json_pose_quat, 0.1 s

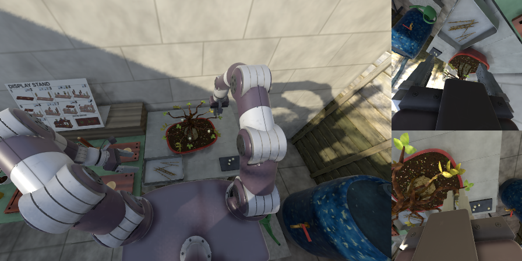R 539 -213 247, 8 -1 -100, -4 -100 1, 12. L 311 254 226, 8 -64 -77, 89 39 -23, 94. Base. Camera 12 -10 886, 55 -8 -83, -15 -99 0
{"right": {"position": [0.539, -0.213, 0.247], "rotation": [0.005, 0.999, -0.021, 0.039], "gripper": 0.012}, "left": {"position": [0.311, 0.254, 0.226], "rotation": [0.212, 0.483, 0.806, -0.268], "gripper": 0.094}, "base": [0.000, 0.000, 0.000]}

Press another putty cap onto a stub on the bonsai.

{"right": {"position": [0.539, -0.213, 0.240], "rotation": [0.005, 0.999, -0.021, 0.041], "gripper": 0.000}}
